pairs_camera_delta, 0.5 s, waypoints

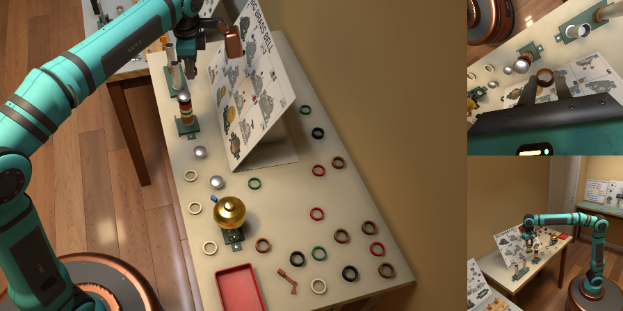R -115 -233 1130, 1 58 81, -1 -81 58, 33. Camera 959, 0 -58 -81

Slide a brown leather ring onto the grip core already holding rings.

position x=-72 y=-123 z=+112 rotation rx=+0.1 ry=-5.3 rz=-7.1 grip=-10
